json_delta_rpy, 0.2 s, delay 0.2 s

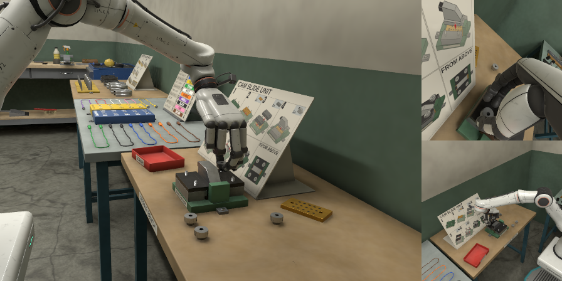R 655 194 86, 0 1 -100, 23 -97 -1, 33, tips 26 35 178, 33 89 178, 9 88 177, -14 57 94, -30 55 85. Base. Camera 315 -656 389, 32 91 -26, 95 -32 4

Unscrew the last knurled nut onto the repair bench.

{"arm": {"position": {"x": 2.2, "y": 12.4, "z": -0.3}, "grip": 0.15, "thumb": {"thumb_x": -1.6, "thumb_y": 3.7, "thumb_z": -0.8}, "index": {"index_x": -0.3, "index_y": 1.0, "index_z": -0.4}}, "base": {"forward": -0.2, "left": -0.4, "turn_left": -0.1}}
